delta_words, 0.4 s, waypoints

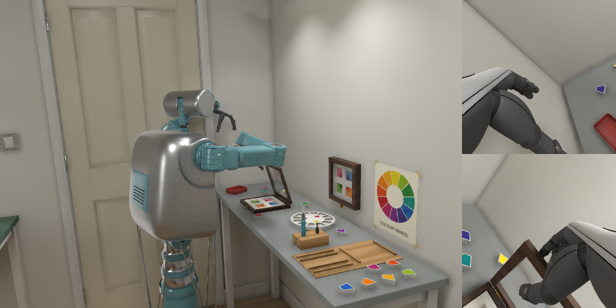R 163 422 1896, 23 95 19, 74 -30 61, 29, tips 15 16 124, 15 78 125, 6 43 75. L -41 249 2135, 0 100 0, -82 0 -57, 96, tips 15 12 123, 21 -106 124, 4 -106 125. Base. Camera 622, -1 18 98, 100 5 0

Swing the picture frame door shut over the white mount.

R left 61 down 34 near 11 tipaway 8 tipright 11 close 1t500500500i499499500m500500500 L right 0 B500500500
